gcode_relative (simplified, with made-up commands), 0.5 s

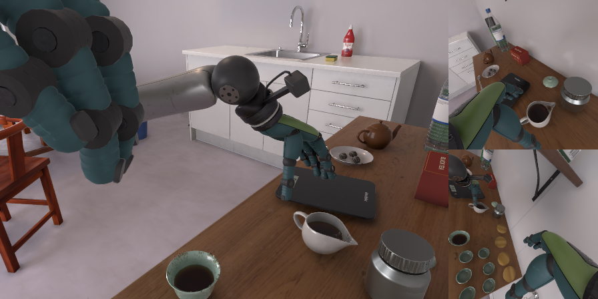R 595 0 361, 0 0 -100, 91 42 0, 96, tips 15 -12 123, 21 106 124, 4 106 125, -13 107 122, -28 104 102. L 729 396 138, 28 -20 -94, -56 -83 1, 96, tips 15 12 123, 21 -105 124, 4 -106 126, -12 -107 122, -28 -104 102. Camera 733 -75 408, -29 86 -42, 95 32 0

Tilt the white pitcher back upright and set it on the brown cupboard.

M2
